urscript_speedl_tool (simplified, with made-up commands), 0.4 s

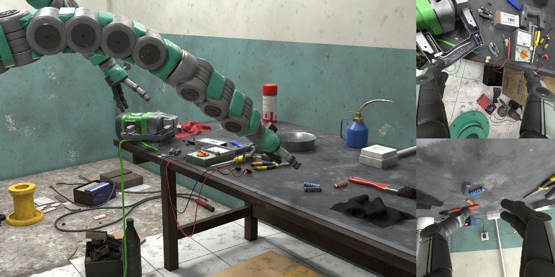R 219 438 1423, 62 67 40, -48 -8 87, 51, tips 0 -35 146, 12 33 147, -12 33 147. L -269 338 1836, 52 85 8, 66 -34 -67, 126, tips 0 76 145, 12 -74 147, -12 -74 147. Camera 530, 0 25 97, 100 1 0

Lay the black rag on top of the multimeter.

right: speedl(in_tool([-0.030, -0.210, 0.009, 0.17, -0.31, 0.32]), a=5)
right: rq_move(153)
right: set_thumb([0.000, 0.000, 0.000])
right: set_index([0.000, 0.000, 0.000])
right: set_middle([0.000, 0.000, 0.000])
left: speedl(in_tool([0.000, 0.000, 0.000, 0.00, 0.00, 0.00]), a=5)
left: rq_move(1)
left: set_thumb([0.000, 0.000, 0.000])
left: set_index([0.000, 0.000, 0.000])
left: set_middle([0.000, 0.000, 0.000])
